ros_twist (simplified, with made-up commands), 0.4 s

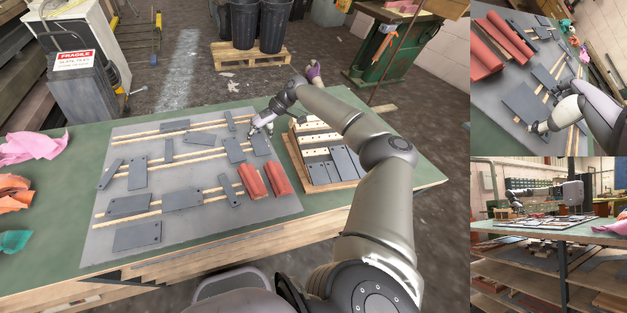R 536 -214 876, 0 1 -100, 2 100 1, 45, tips 13 0 105, 13 79 106, 5 36 62, -8 34 55. Base. Head -14 53. Camera 123 -20 1351, 59 -15 -80, -25 -97 0

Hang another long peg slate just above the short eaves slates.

twist: {linear: {x: -0.002, y: -0.010, z: -0.040}, angular: {x: 0.00, y: -0.02, z: -0.02}}
gripper: {position: 0.045}
thumb: {thumb_x: 0.000, thumb_y: 0.000, thumb_z: 0.000}
index: {index_x: 0.000, index_y: 0.000, index_z: 0.000}
middle: {middle_x: 0.000, middle_y: 0.000, middle_z: 0.000}
ring: {ring_x: 0.000, ring_y: 0.000, ring_z: 0.000}
cmd_vel: {linear: {x: 0.000, y: 0.000}, angular: {z: 0.000}}
head: {pan: 0.00, tilt: 0.00}
